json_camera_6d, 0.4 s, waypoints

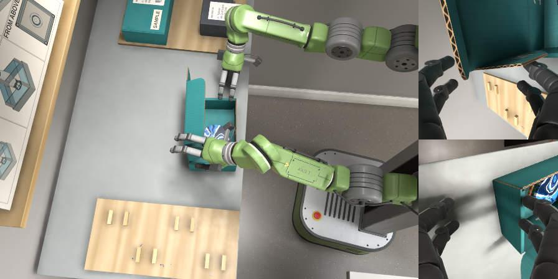R 65 -177 1369, -11 73 68, -19 65 -73, 90, tips 18 -53 147, 18 53 147, -18 53 147, -18 -53 147. L -58 37 1145, -73 1 68, 62 44 65, 91, tips 18 54 147, 18 -53 146, -18 -53 146, -18 52 147. Base. Camera 1287, 0 -34 -94
{"right": {"position": [0.065, -0.177, 1.369], "rotation": [0.975, 0.212, -0.064, -0.190, 0.652, -0.734], "gripper": 0.090, "thumb": [0.018, -0.053, 0.147], "index": [0.018, 0.053, 0.147], "middle": [-0.018, 0.053, 0.147], "ring": [-0.018, -0.053, 0.147]}, "left": {"position": [-0.058, 0.037, 1.145], "rotation": [0.298, -0.896, 0.328, 0.615, 0.443, 0.652], "gripper": 0.091, "thumb": [0.018, 0.054, 0.147], "index": [0.018, -0.053, 0.146], "middle": [-0.018, -0.053, 0.146], "ring": [-0.018, 0.052, 0.147]}, "base": [0.000, 0.000, 0.000]}

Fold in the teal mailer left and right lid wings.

{"right": {"position": [0.067, -0.173, 1.378], "rotation": [0.975, 0.207, -0.076, -0.198, 0.673, -0.712], "gripper": 0.075, "thumb": [0.018, -0.053, 0.146], "index": [0.018, 0.046, 0.148], "middle": [-0.018, 0.040, 0.148], "ring": [-0.018, -0.053, 0.147]}, "left": {"position": [-0.061, 0.021, 1.150], "rotation": [0.497, -0.816, 0.294, 0.556, 0.560, 0.614], "gripper": 0.089, "thumb": [0.019, 0.052, 0.147], "index": [0.018, -0.054, 0.147], "middle": [-0.018, -0.053, 0.147], "ring": [-0.018, 0.053, 0.147]}, "base": [0.000, 0.000, 0.000]}
